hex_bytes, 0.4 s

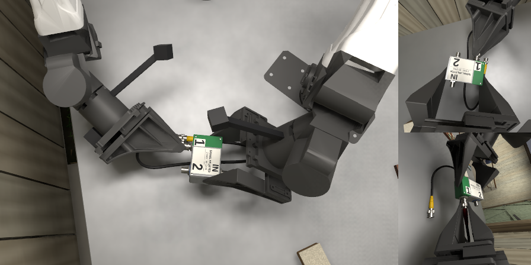R -32 699 125, 71 24 -66, 0 -94 -34, 13. L 19 687 100, -63 75 -20, 8 32 94, 69. Camera 776, 0 98 20, 100 0 0

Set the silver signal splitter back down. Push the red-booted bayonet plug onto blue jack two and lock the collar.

7FB7FF7FE61F7F259AF5D8017FB8008028017F7364
